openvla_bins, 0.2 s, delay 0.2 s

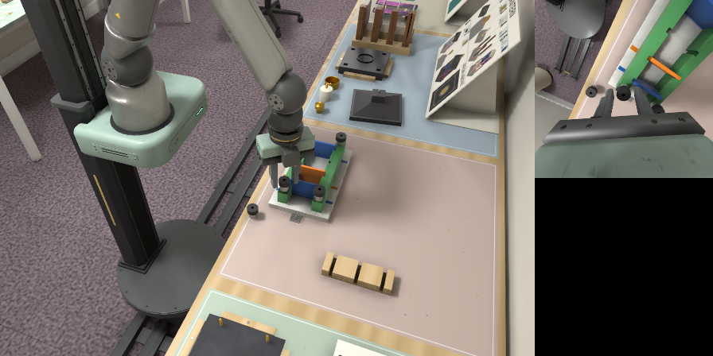R 38 3 955, 2 71 70, 96 -21 19, 36. Camera 754, -2 -71 -71

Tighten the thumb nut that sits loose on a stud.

128 128 128 128 127 127 1
